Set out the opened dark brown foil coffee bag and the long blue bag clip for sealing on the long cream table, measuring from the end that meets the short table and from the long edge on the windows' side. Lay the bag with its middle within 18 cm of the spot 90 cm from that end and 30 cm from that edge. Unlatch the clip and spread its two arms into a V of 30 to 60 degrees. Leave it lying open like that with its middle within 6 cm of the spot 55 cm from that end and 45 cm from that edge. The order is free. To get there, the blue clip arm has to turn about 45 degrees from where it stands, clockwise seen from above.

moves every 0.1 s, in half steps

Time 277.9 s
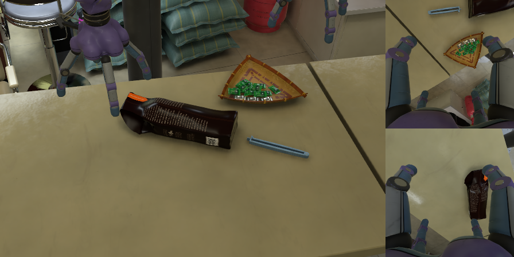C545 R450694486500600500594500533195t500390679i609500679m500609679r391500679 L585675541500600500406500467196t500610679i610500679m500390679r390500679

hold
R502502496501500498500
R506506492504498495500
R513512486507496490500
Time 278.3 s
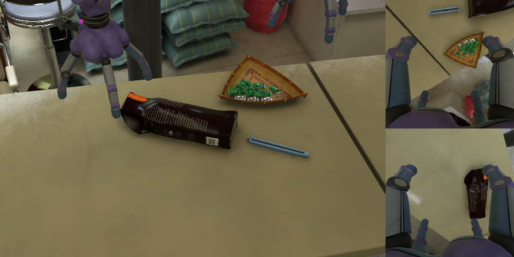C545 R451695485502600502594497534195t500390679i609500679m500609679r391500679 L585675541500600500406500467196t500610679i610500679m500390679r390500679

R522514479507494485500
R531514470506492481500
R538514464504492476500
R546512461502492472500
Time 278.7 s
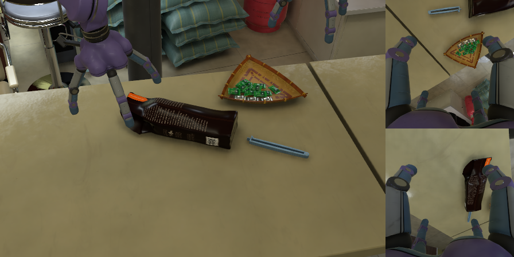C545 R458698479517598507590482539195t500390679i609500679m500609679r391500679 L585676541500600500406500467196t500610679i610500679m500390679r390500679

R550510463498492471500
R555508466495492467500
R556508468494492464500
R554506472492494464500
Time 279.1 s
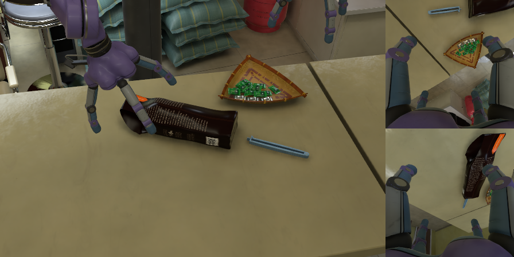C545 R470700472538592506581463545195t500390679i609500679m500609679r391500679 L584675541500600500406500467196t500610679i610500679m500390679r390500679

R555504476490494463500
R548502480487496461500
R544504485487498461500
R538504489486502463500
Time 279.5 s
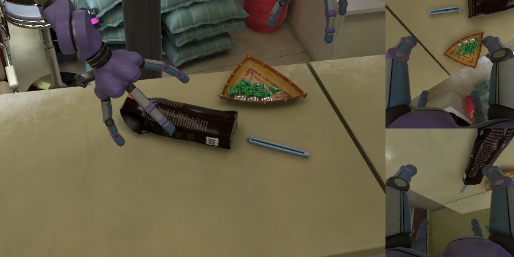C545 R481700468560580500569448551195t500390679i609500679m500609679r391500679 L584675541500600500406500467196t500610679i610500679m500390679r390500679

R535506491486504463500
R528506495483506464500
R524510500484508467500
R521512503486512467500
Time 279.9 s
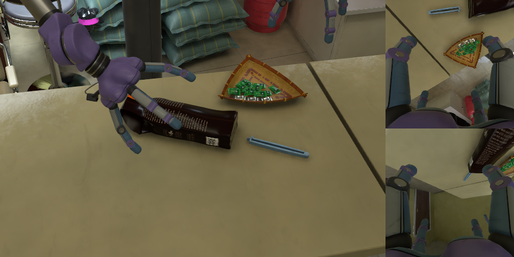C545 R487701467577563489558439554195t500390679i609500679m500609679r391500679 L584675541500600500406500467196t500610679i610500679m500390679r390500679

R517514506485514469500
R516516509486516472500
R515516511487518475500
R517516512486520478500
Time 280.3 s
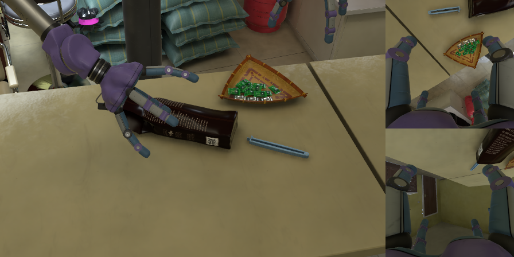C545 R490704467585546474553434554195t500390679i609500679m500609679r391500679 L585676541500600500406500467196t500610679i610500679m500390679r390500679

R516516514487522481500
R516514514489524482500
R516512514489526482500
R514506513490528484500
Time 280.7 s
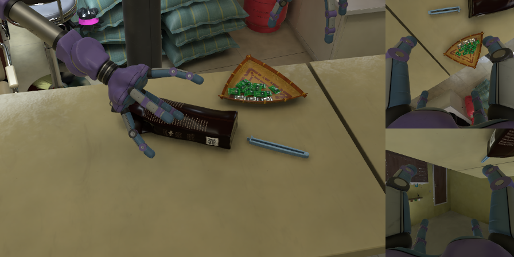C545 R493706469583533456554432551195t500390679i609500679m500609679r391500679 L584675541500600500406500467196t500610679i610500679m500390679r390500679

R514502513490530489500
R515500511493532492500
R512498512494532495500
R511494514495532498500
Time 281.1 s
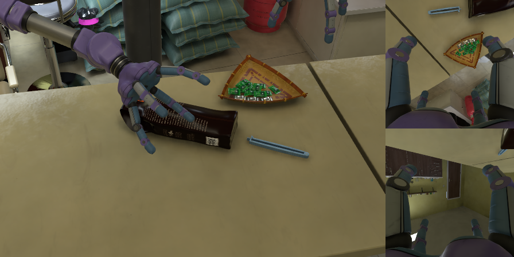C545 R495706471573526436561433542195t500390679i609500679m500609679r391500679 L584675541500600500406500467196t500610679i610500679m500390679r390500679

R510492516497532501500
R511492518501530503500
R512492521504526506500
R513492524508522512500
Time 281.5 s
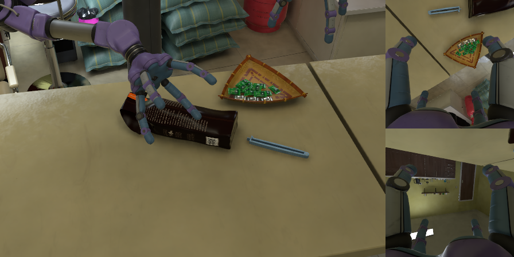C545 R497704474557530424571435527195t500390679i609500679m500609679r391500679 L584675541500600500406500467196t500610679i610500679m500390679r390500679

R516492527510518516500
R521494531511514518500
R526496534512508521500
R530500536514504522500
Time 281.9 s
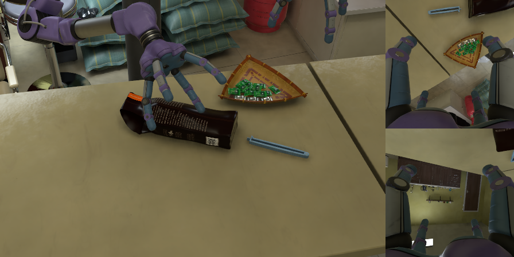C545 R501704481546544423581443516195t500390679i609500679m500609679r391500679 L585675541500600500406500467196t500610679i610500679m500390679r390500679

R533502535515500524500
R534504531517496525500
R536508527519494526500
R538514524518494528500
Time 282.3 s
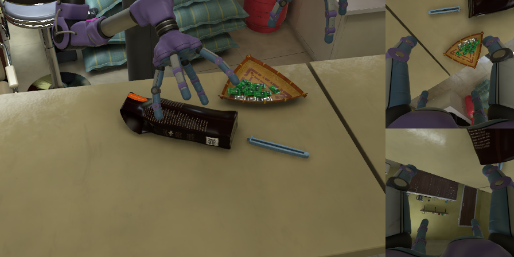C545 R508706488539560431589457513195t500390679i609500679m500609679r391500679 L584675541500600500406500467196t500610679i610500679m500390679r390500679

R537518521518494528500
R536524518520494529500
R534530517521496531500
R533534519520498533500
